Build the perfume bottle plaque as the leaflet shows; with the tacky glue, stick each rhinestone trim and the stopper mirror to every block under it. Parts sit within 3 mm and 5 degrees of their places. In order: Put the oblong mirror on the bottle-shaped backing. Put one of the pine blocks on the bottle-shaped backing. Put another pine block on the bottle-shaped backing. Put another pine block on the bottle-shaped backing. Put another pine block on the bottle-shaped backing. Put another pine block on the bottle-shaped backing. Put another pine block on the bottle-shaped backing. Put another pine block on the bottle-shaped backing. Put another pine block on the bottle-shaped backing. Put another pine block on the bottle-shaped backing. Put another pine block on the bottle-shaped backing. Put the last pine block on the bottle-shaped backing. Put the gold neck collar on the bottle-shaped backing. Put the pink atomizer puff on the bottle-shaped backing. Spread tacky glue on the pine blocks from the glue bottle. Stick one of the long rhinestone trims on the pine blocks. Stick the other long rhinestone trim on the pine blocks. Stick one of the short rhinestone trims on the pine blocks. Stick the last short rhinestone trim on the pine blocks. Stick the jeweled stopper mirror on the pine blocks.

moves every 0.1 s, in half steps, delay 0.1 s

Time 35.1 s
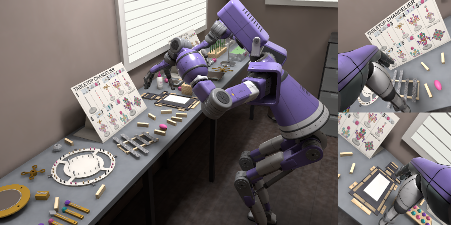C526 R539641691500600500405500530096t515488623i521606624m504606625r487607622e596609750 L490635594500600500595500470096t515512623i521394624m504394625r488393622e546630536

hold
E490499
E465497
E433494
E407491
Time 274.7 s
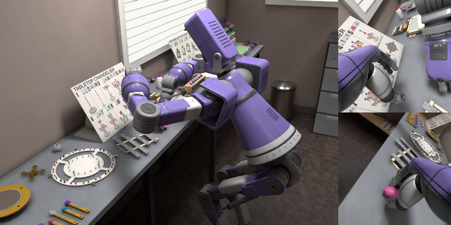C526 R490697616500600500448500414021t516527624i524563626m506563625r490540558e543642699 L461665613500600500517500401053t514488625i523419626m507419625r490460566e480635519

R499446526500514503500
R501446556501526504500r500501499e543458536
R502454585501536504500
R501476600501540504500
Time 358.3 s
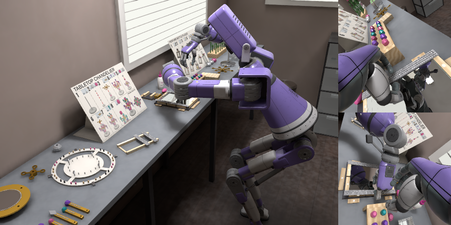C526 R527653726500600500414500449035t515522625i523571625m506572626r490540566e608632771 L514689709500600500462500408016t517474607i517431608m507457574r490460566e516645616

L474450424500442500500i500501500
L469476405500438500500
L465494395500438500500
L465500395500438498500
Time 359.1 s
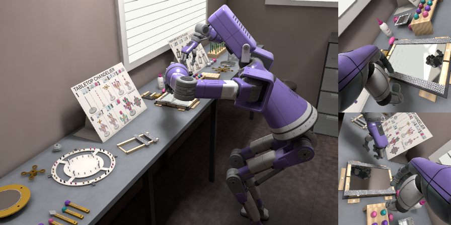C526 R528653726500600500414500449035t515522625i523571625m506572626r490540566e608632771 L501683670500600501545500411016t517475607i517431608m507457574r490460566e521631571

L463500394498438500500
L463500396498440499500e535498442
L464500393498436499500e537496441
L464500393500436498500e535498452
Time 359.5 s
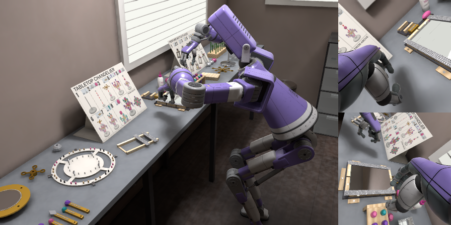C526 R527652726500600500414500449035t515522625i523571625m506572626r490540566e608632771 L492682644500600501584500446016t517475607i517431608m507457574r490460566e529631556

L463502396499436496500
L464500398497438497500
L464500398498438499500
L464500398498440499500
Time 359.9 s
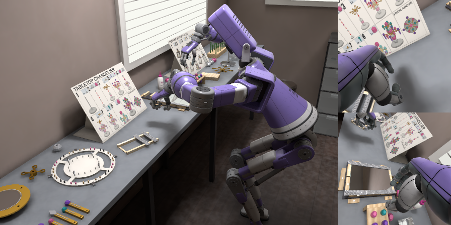C526 R527653726500600500414500449035t515522625i523571625m506572626r490540566e608632771 L485682624501600501599499485016t517475607i517431608m507457574r490460566e536633547

L464502398497440497500e520502480
L464502398498438499500e517496485
L464508398500436498500
L465516404500438498500
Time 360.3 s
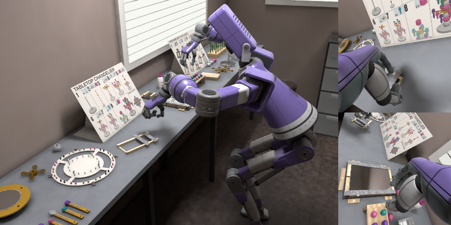C526 R528653726500600500414500449035t515522625i523571625m506572626r490540566e608632771 L476683599502600502593497536016t517475607i517431608m507457574r490460566e540634543

L470528417498444499500
L477536436498454499500
L487526466498474499500
hold
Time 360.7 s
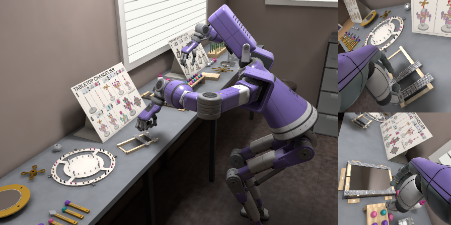C526 R527652726500600500414500449035t515522625i523571625m506572626r490540566e608632771 L472689585503600503577496564016t517475607i517431608m507457574r490460566e540636543

L500500500
L500500500500500500500
L498504500
L483518504
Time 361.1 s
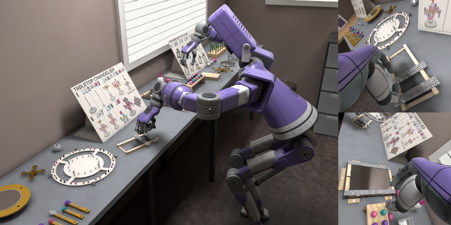C526 R527652726500600500414500449035t515522625i523571625m506572626r490540566e608632771 L471690585503600502576496565016t517475607i517431608m507457574r490460566e539636543

L467534506
L465540507
L472536505e484504517
L484532504e487502514
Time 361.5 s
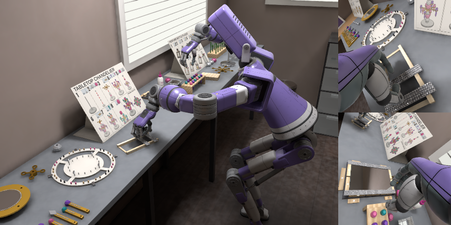C526 R527653726500600500414500449035t515522625i523571625m506572626r490540566e608632771 L465696586503600502576496565016t517475607i517431608m507457574r490460566e535638547

L494526501
L498516500
hold
hold
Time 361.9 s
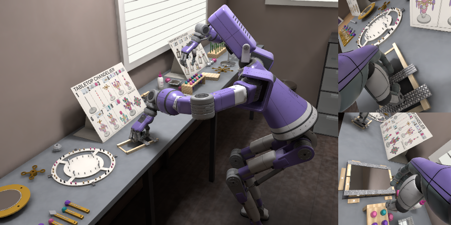C526 R527652726500600500414500449035t515522625i523571625m506572626r490540566e608632771 L464701586503600502576497565016t517475607i517431608m507457574r490460566e534639548

Lt500497500i500503500
Lt501495500i501505500
Li501505500
Lt500497500i501505500
Li501505500
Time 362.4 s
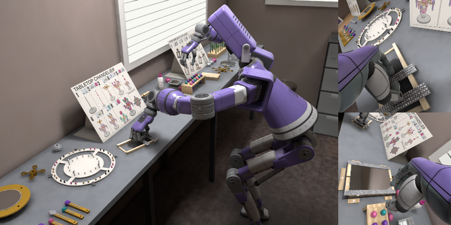C526 R527652726500600500414500449035t515522625i523571625m506572626r490540566e608632771 L464701586503600502576497565009t518471607i518436608m507457574r490460566e534639548

Lt500498500i501505500
Lt500502499i500501499
Lt500499498i500502498m500500498r500500499
Lm500500497r500500497
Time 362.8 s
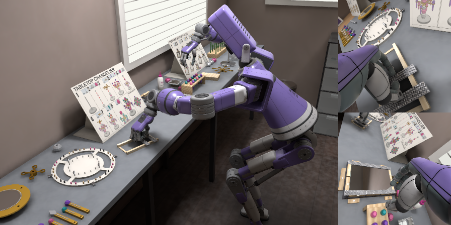C526 R527652726500600500414500449035t515522625i523571625m506572626r490540566e608632771 L464701586503600502576497565008t517471606i518440608m507457574r490460565e534639548

Lt500496499i500503499m500500497
Lm500500497r500500497
Lm500500497r500500497
Lt500499499m500500497
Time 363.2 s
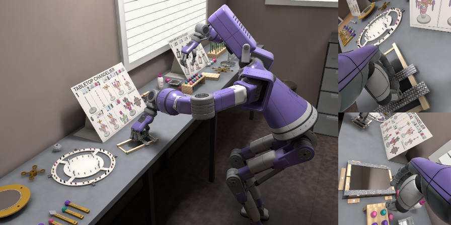C526 R528652726500600500414500449035t515522625i523571625m506572626r490540566e608632771 L464701586503600502576497565006t517469606i518439608m507456570r490460562e534639548

Lm500500497r500499498
L500496500
L500484500500502500500
L503462505500506500500
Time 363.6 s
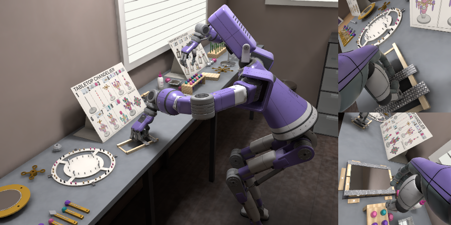C526 R527653726500600500414500449035t515522625i523571625m506572626r490540566e608632771 L464700586503600502576496565006t517469606i518440608m507456567r490459560e534638548

L507442513500510500500
L518430529500518500500
L530424546500526500500
L544442567500530500500e504474501
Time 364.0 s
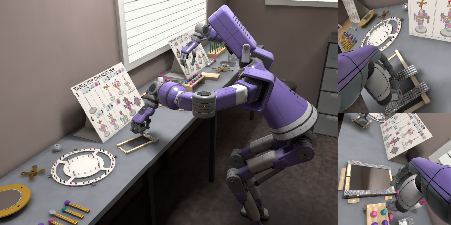C526 R527652726500600500414500449035t515522625i523571625m506572626r490540566e608632771 L467687591503600502582497557006t517469606i518440608m507456567r490459560e536634546

L554472583500532498500e496480507
L561494592500532498500e486488518
L561500594500530498500e481492521
L561500594502530500500e477490531
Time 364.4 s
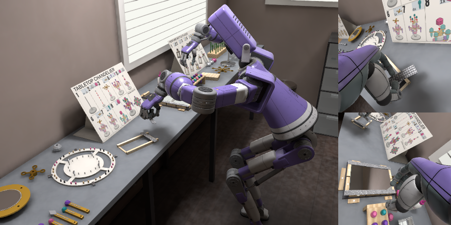C526 R527652726500600500414500449035t515522625i523571625m506572626r490540566e608632771 L480681611503600501594497533006t517469606i518440608m507456567r490459560e533631550

L562500596502530500500e474486536
L562500596500530498500e468488545
L561500594500530498500e469486547
L561502594502532500500e469488557
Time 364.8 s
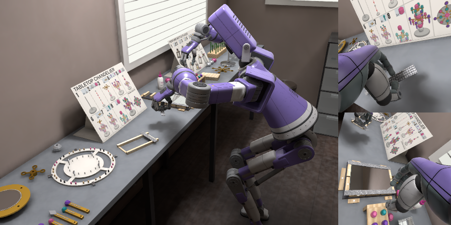C526 R527653726500600500414500449035t515522625i523571625m506572626r490540566e608632771 L494681632503600500599497511006t517469606i518440608m507456567r490459560e527628559

L561500592502532500500e471486563
L561500594501530498500
L561498594500530500500
L561500594500530500500
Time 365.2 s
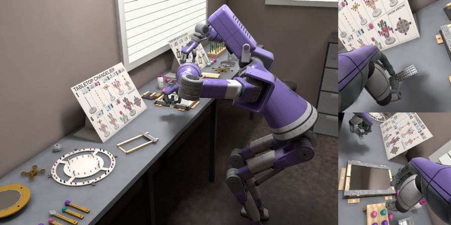C526 R527652726500600500414500449035t515522625i523571625m506572626r490540566e608632771 L505681650504600499599496490006t517469606i518440608m507456567r490459560e520625575

L561500592502530500500e480492582
L561502592501530498500e486486584
L562500596501530498500
L559510592500528500500
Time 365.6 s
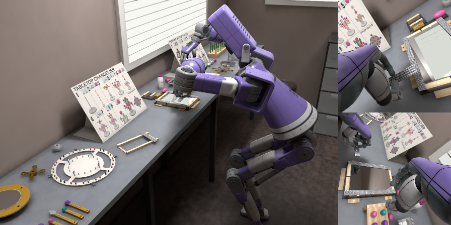C526 R527653726500600500414500449035t515522625i523571625m506572626r490540566e608632771 L519682670504600499595496468006t517469606i518440608m507456567r490459560e517623594

L555524585500524500500
L547544571502516500500
L531556548e501526560
L517544525
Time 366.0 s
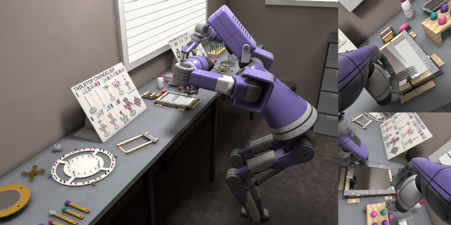C526 R528652726500600500414500449035t515522625i523571625m506572626r490540566e608632771 L530688687504600498589496455006t517469606i518440608m507456567r490459560e516628611

L506518507
L500504500
hold
hold
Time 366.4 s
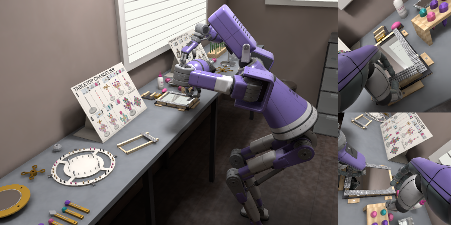C526 R527653726500600500414500449035t515522625i523571625m506572626r490540566e608632771 L531692689503600498589496455006t517469606i518440608m507456567r490459560e516629613

L498504500500498494500
L498508499501496487500
L498512499501496481500
L496514499501496481500
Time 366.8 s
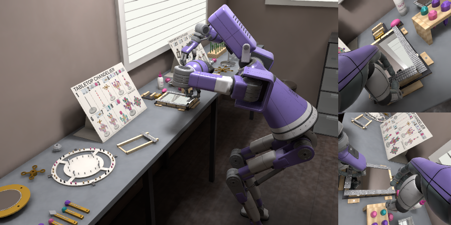C526 R527652726500600500414500449035t515522625i523571625m506572626r490540566e608632771 L531694689512599499589489457006t517469606i518440608m507456567r490459560e515632611

L496514501500496485500
L500514498499496490500
L500508500
hold
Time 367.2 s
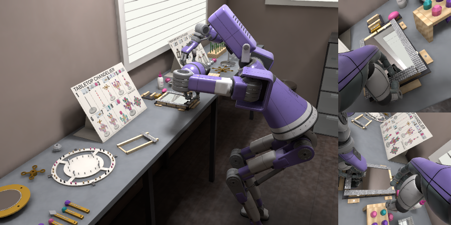C526 R527652726500600500414500449035t515522625i523571625m506572626r490540566e608632771 L531697689520598500589482459006t517469606i518440608m507456567r490459560e515635609

hold
L502504500
L502506500500500498500
L500506500
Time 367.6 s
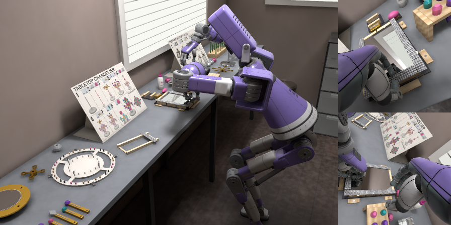C526 R527652726500600500414500449035t515522625i523571625m506572626r490540566e608632771 L531697689520598499589481459006t517469606i518440608m507456567r490459560e515635609

L498506500
hold
hold
Li500501500r500499499
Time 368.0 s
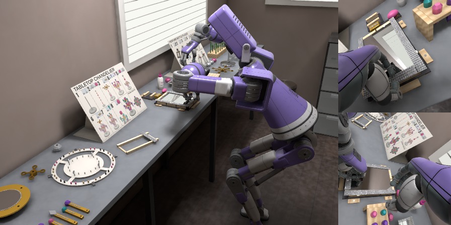C526 R528652726500600500414500449035t515522625i523571625m506572626r490540566e608632771 L531698689521598500589481459006t517469606i518441607m507456567r490459560e515636609

Lt500499500r500499500
Lt500501500i500499500r500501500
Lt500502500i500498500r500501501
Lt500503500i500497500
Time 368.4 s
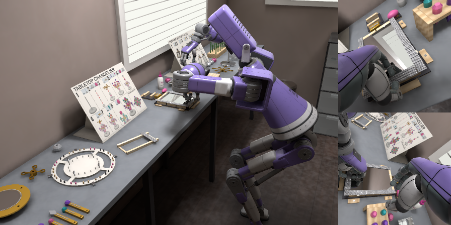C526 R528652726500600500414500449035t515522625i523571625m506572626r490540566e608632771 L531698689520598500589481459007t517471607i518441606m507456567r490459560e515636609

Lt500502500
Li499497501
Lt500499499i499497501
Li499497501
L500502498t500499500
L500498498i499497501
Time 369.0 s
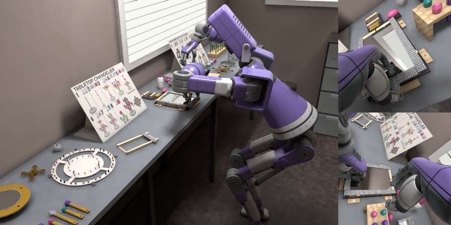C526 R528652726500600500414500449035t515522625i523571625m506572626r490540566e608632771 L531698689520598500589481459009t517472606i518439606m507456567r490459560e515636609

L500490498
L501480498499502502500
L506476490501504510500i500499501m500500503r500500502
L508476483501504520500m500500505r500500504
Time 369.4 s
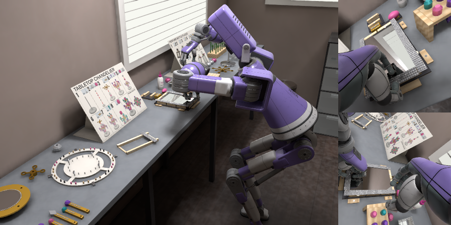C526 R527652726500600500414500449035t515522625i523571625m506572626r490540566e608632771 L531694688517598499589484458010t517471607i518436607m507456567r490459560e515633609

L509476479501504527500i500499500m499500506r500501505e504466501
L511480479501506527500e504466501
L509488485502504516500m500500503r500500502
L503496495
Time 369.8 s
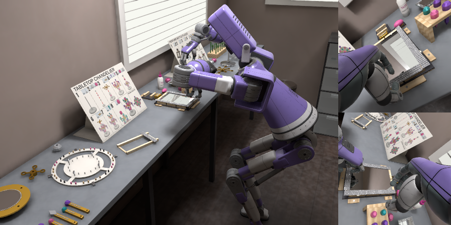C526 R528653726500600500414500449035t515522625i523571625m506572626r490540566e608632771 L533690684501600500589499455011t517471607i518435608m506457573r490460565e516628609

Lm500500501
L500500500498500500500
L500500500
L499502502t500503500i500497500
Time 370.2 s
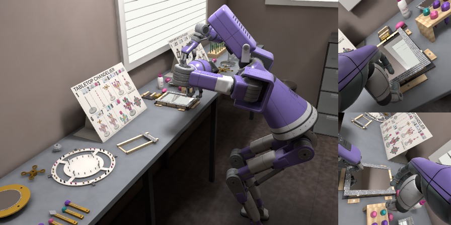C526 R527652726500600500414500449035t515522625i523571625m506572626r490540566e608632771 L533690684500600500589500455011t517471607i518435608m506457574r490460566e516627609

L496514516500502498500
L492526527499504494500
L494528524i499499500
L496524516498500499500
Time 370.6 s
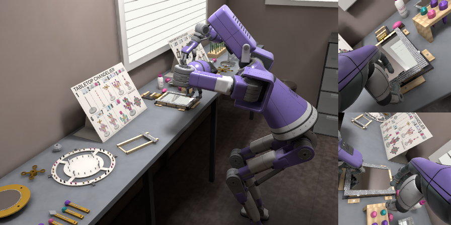C526 R527652726500600500414500449035t515522625i523571625m506572626r490540566e608632771 L531694688502600499588497453015t518474607i518432608m506457574r490460566e516631612

L498520507
L499516502
hold
hold
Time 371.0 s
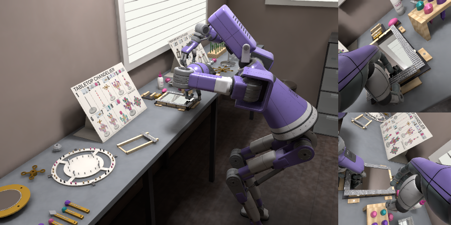C526 R527652726500600500414500449035t515522625i523571625m506572626r490540566e608632771 L531698689503600498588497453015t518474607i517432608m506457574r490460566e516633613

hold
Lt500495500i501505500
hold
L500502500i501505500
Lt500498500i500505500
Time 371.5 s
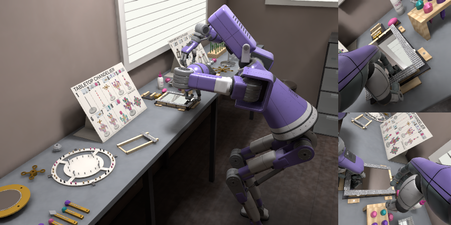C526 R527652726500600500414500449035t515522625i523571625m506572626r490540566e608632771 L531698689503600498588497453008t518470607i518436608m506457574r490460566e516633613

Li500505500
Lt500498500i500505500
Lt500501499i500501499
Lt500498498i500503498m500500498r500500499
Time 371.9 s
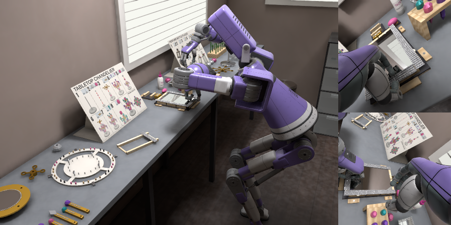C526 R527652726500600500414500449035t515522625i523571625m506572626r490540566e608632771 L531698689503600498588497453006t517469607i518439608m506457574r490460566e516633613

Lm500500497r500500497
Lt501496499i501504499m500500497
Lm500500497r500500497
L500500500m500500497r500500497
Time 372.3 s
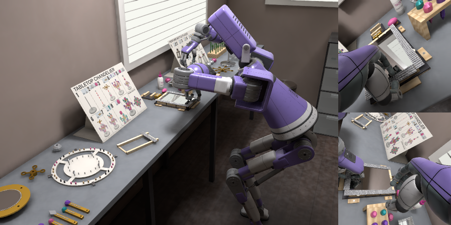C526 R527652726500600500414500449035t515522625i523571625m506572626r490540566e608632771 L531698689503600498588497453006t518469607i518439608m506457570r490460563e516633613

Lt500497498m500500497
Lm500500497r500500497
L496500501500494500500
Lm500500497r500499498
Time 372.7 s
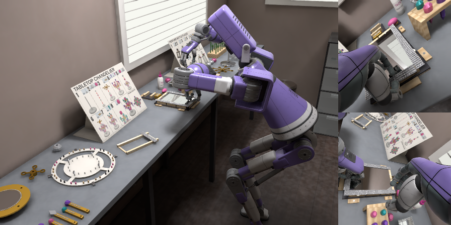C526 R528652726500600500414500449035t515522625i523571625m506572626r490540566e608632771 L531698689503600498590497456006t518469607i518439608m506457567r490460559e516633614

hold
L498502500500498500500
Li500505497m500499499r500499499
hold
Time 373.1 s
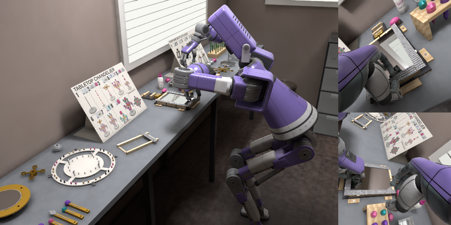C526 R528652726500600500414500449035t515522625i523571625m506572626r490540566e608632771 L531698689503600498590497456006t517469607i518439608m506456564r490458558e516633614

Lt500498499i500503498
Lt500499500i500501500m500501501r500501501
Lt500501500i500499500
Lt500502500i500498500
Lt500503500i500497500
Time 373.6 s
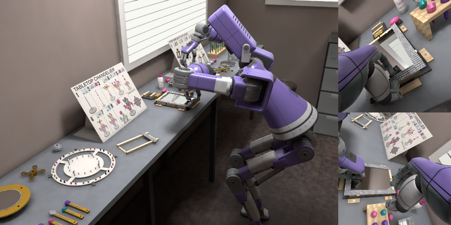C526 R527652726500600500414500449035t515522625i523571625m506572626r490540566e608632771 L531698689503600498590497457008t517470607i518438608m506457565r490459558e516633614

Lt500503500i500497500
Lt500501500i500497500m500500501r500500501
hold
hold
L500498500
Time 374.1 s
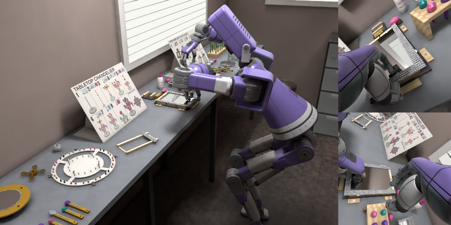C526 R527652726500600500414500449035t515522625i523571625m506572626r490540566e608632771 L531698689503600498590497457011t517472607i518434608m506457566r490459559e516633614

L500492500
L501480498m500500503r500500502
L503470489500502502500m500500505r500501504e500478485
L508464475503504503500i500501500m500500506r500501505e502472477
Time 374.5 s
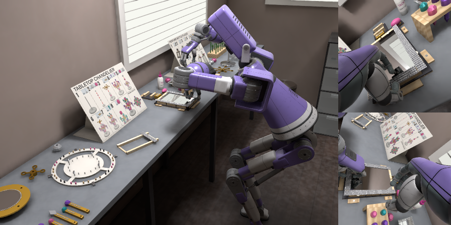C526 R527652726500600500414500449035t515522625i523571625m506572626r490540566e608632771 L531694688502600499590497456011t517472607i518434608m506457569r490459561e516631613

L509470469503504505500m500500505r500501504e501474471
L506486482r500500503
L501496496
Lm500499501
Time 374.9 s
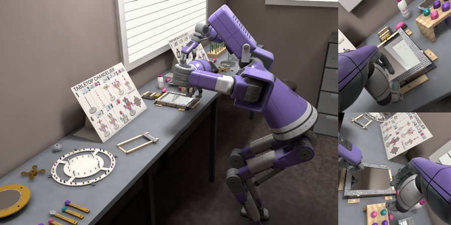C526 R527653726500600500414500449035t515522625i523571625m506572626r490540566e608632771 L532690684500600500589500454011t517472607i518435608m506457573r490460566e516627609

hold
L496492493500496500500t499503500i499496500
L485472473500486500500
L471460452500478500500t500503500
L459466428500470498500
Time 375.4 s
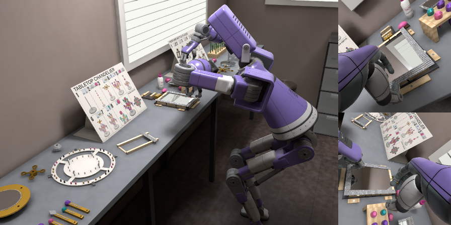C526 R527652726500600500414500449035t515522625i523571625m506572626r490540566e608632771 L530686680500600500592500461015t517474607i517432608m506456574r490460566e516625603

L451480413500466498500e503490417
L447492406500466498500e510492411
L447498406500468498500
L448500408498468499500
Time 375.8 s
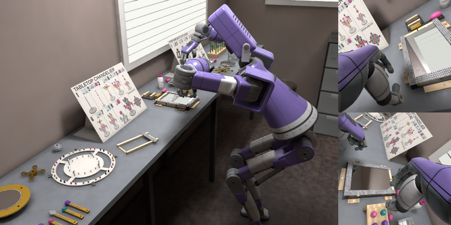C526 R528653726500600500414500449035t515522625i523571625m506572626r490540566e608632771 L519683662501600501599499484016t517475607i517431608m506456574r490460566e518624584

L447500406498468500500
L447502406500468500500e529508418
L447500404500466500500e534504421
L447500406498466500500
